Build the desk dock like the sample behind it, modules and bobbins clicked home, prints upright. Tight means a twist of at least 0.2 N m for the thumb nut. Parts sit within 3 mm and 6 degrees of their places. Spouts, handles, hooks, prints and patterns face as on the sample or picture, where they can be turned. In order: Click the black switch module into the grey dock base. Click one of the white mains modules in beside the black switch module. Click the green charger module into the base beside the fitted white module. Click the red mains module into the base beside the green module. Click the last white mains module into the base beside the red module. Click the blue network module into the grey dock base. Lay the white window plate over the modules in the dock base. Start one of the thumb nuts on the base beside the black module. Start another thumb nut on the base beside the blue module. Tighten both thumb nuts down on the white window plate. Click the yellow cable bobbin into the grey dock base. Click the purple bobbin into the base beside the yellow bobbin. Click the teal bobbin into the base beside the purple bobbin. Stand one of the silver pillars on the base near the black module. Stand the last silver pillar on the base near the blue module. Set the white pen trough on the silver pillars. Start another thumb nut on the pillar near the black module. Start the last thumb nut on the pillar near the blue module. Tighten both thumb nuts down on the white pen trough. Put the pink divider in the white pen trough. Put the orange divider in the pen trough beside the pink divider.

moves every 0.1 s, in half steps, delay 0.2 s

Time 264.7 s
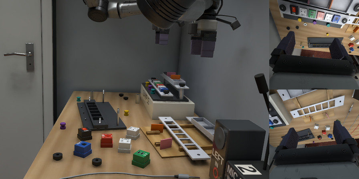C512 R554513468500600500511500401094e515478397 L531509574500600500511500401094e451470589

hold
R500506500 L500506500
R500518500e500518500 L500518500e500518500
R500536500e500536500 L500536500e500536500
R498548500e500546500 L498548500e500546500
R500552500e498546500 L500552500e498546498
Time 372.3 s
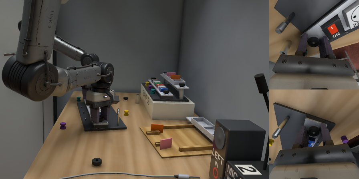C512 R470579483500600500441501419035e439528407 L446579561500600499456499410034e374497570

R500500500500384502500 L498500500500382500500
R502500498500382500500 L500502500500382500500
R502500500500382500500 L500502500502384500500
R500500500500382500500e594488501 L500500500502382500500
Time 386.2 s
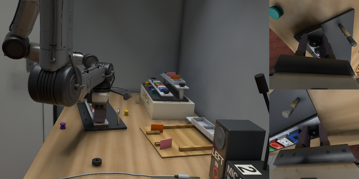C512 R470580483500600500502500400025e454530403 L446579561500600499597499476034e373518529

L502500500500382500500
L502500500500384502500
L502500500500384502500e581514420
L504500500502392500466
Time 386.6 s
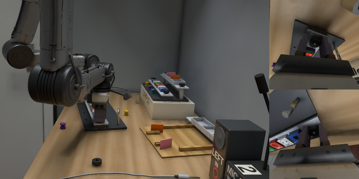C512 R470580483500600500502500400025e454530403 L446580561501600500581500559034e385524507

L502500500502432500500
L502498500502474500500
L502498502
hold
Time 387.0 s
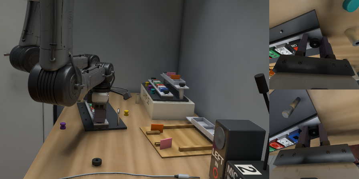C512 R470580483500600500502500400025e454530403 L446580560500600499521501598034e400526493

hold
hold
hold
L502500498500550500500e459498533
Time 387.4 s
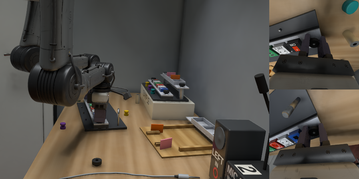C512 R470580483500600500502500400025e454530403 L446579561500600500518500598024e401527493

L502500498500598500500
L502500498500620500500
L502500498500622500500e417482590
L502500496500622500500
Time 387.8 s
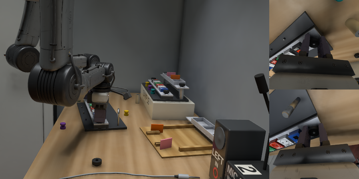C512 R470580483500600500502500400025e454530402 L446580561500600500550500587024e393526499

L502500496500620500500
L500500496500620500500
L500500496500622500500
L498500496500622502500
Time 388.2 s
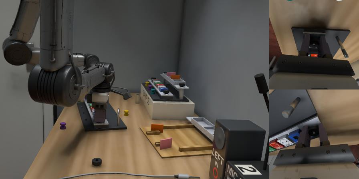C512 R470580483500600500502500400025e454530402 L447580561501600500600499507024e378522518

L498500496500620502500
L496498496500620502500
L496498496500622500500
L496498496500622500500
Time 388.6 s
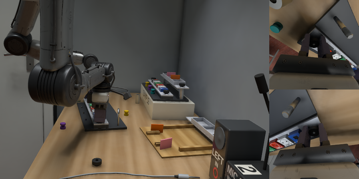C512 R470579483500600500502500400025e454530403 L447580561501600500569500428024e370513540

L496498498500620502500
L496498498500620502500
L496498500500622502500
L496498500500626500500
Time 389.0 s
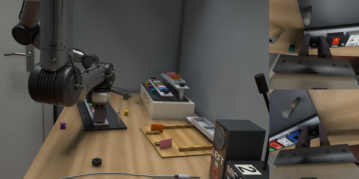C512 R470579483500600500502500400025e454530403 L447580561500600500490500400024e371503561

R500500500500500500500 L500500500500480500500e495508488
hold
hold
hold
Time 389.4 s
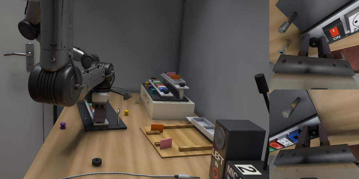C512 R470579483500600500502500400025e454530402 L447580561500600500465500406025e375497571

hold
L498500500500508500500
R500500498 L496498500500516500500
L496498500500514500500
